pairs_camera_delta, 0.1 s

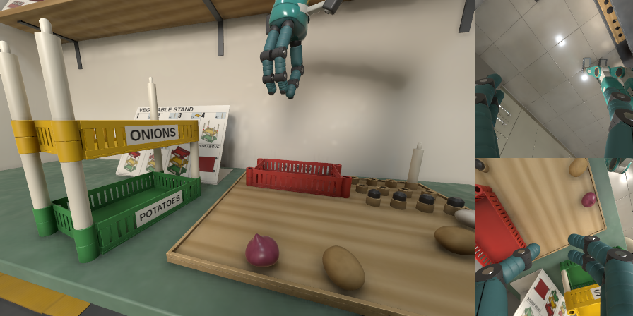R 89 -133 340, -4 98 18, -64 11 -76, 35, tips 0 -26 146, 12 26 146, -12 26 146. L -497 17 -300, 0 98 21, 81 -12 57, 126, tips 0 75 145, 12 -74 147, -12 -74 147. Base. Head -36 12. Camera 1071, 0 -98 -21

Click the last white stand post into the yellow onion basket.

R: position x=+60 y=+11 z=+23 rotation rx=-0.1 ry=+0.3 rz=-1.0 grip=-1 thumb thumb_x=+0 thumb_y=+0 thumb_z=+0 index index_x=+0 index_y=+0 index_z=+0 middle middle_x=+0 middle_y=-1 middle_z=+1 | L: position x=+0 y=+0 z=+0 rotation rx=-0.1 ry=+0.0 rz=+0.0 | base forward=+0 left=+0 turn_left=+0.0
